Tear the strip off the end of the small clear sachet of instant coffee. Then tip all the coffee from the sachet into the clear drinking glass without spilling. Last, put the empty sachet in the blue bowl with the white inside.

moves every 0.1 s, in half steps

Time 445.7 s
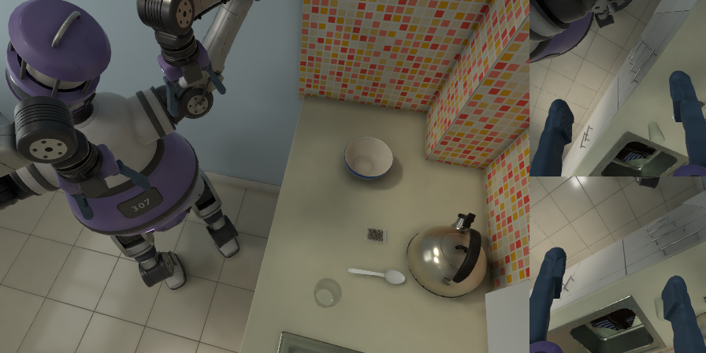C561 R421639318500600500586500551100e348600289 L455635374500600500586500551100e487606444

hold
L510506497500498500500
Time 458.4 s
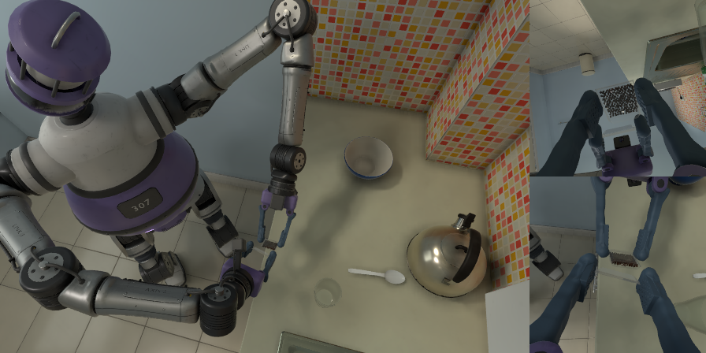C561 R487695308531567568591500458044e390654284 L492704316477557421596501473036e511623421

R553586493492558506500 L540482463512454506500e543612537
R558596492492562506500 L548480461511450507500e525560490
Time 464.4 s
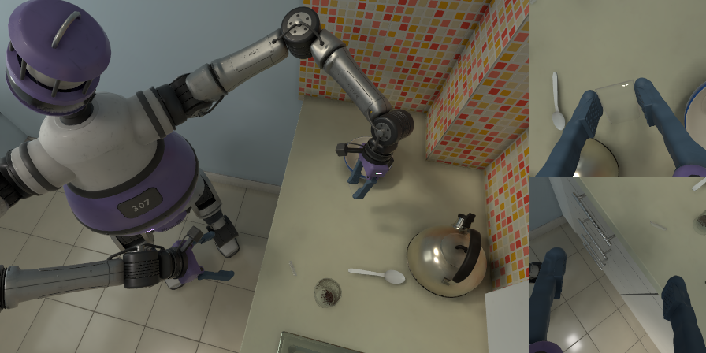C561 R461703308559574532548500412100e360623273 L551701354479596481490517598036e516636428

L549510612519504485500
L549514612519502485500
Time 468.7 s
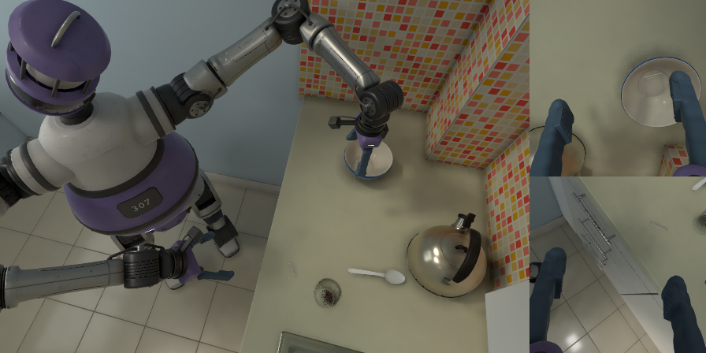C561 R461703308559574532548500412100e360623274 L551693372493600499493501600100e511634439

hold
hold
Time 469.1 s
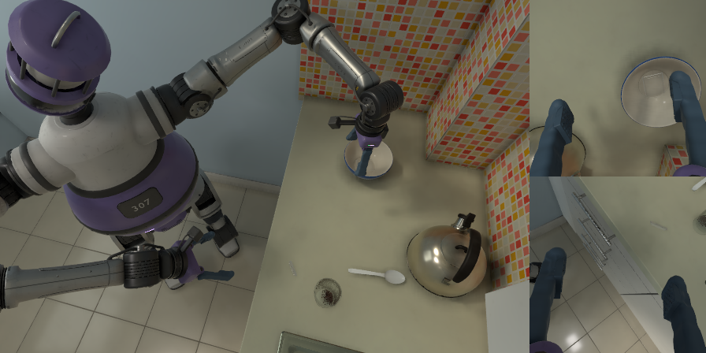C561 R461703308559574532548500412100e360623274 L551693372493600499493501600100e511634439

done
